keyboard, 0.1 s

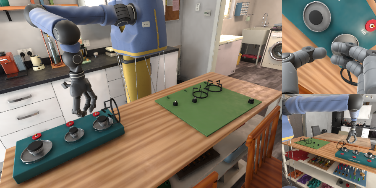R -289 409 617, -2 100 -1, 24 2 97, 8, tips 0 -17 160, 15 14 160, -15 14 160. Base. Camera 584, -3 47 88, 100 7 0

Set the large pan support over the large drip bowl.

> d4 w14 k3 q1 l1 z21
